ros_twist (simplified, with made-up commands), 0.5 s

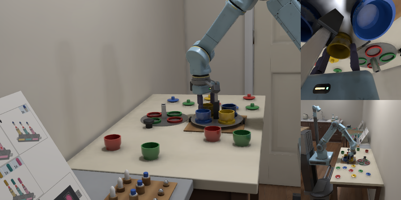R 514 -129 915, 0 0 -100, 57 82 0, 52. Base. Camera 267 1208 1287, 31 -92 -24, -95 -30 -6

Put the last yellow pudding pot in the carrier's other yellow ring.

twist: {linear: {x: 0.000, y: 0.000, z: 0.000}, angular: {x: 0.00, y: 0.00, z: 0.00}}
gripper: {position: 0.067}
cmd_vel: {linear: {x: 0.000, y: 0.000}, angular: {z: 0.000}}
